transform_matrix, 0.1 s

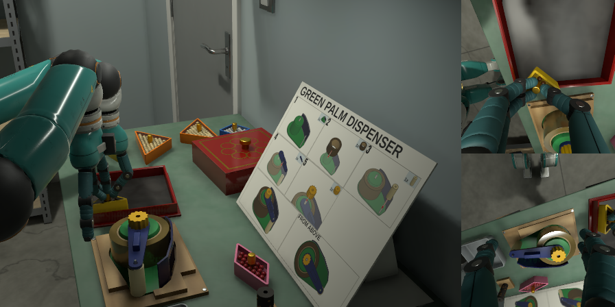R 439 4 139, 0 0 -100, 0 100 0, 126, tips 0 -75 146, 12 74 147, -12 74 147. L 432 191 69, -5 -3 -100, 100 -1 -5, 3, tips 0 11 146, 12 -9 147, -12 -9 147. Base. Camera 609 -800 603, 7 90 -42, 100 -8 -1
right matrix: -1.000 0.000 0.000 0.439 0.000 1.000 0.000 0.004 0.000 0.000 -1.000 0.139; gripper: 0.126; thumb: 0.000 -0.075 0.146; index: 0.012 0.074 0.147; middle: -0.012 0.074 0.147
left matrix: 0.009 0.999 -0.050 0.432 0.999 -0.010 -0.030 0.191 -0.031 -0.050 -0.998 0.069; gripper: 0.003; thumb: 0.000 0.011 0.146; index: 0.012 -0.009 0.147; middle: -0.012 -0.009 0.147
base: 0.000 0.000 0.000

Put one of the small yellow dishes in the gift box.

left matrix: 0.009 0.999 -0.049 0.432 0.999 -0.011 -0.030 0.191 -0.030 -0.049 -0.998 0.061; gripper: 0.000; thumb: 0.000 0.007 0.144; index: 0.012 -0.007 0.146; middle: -0.012 -0.005 0.145
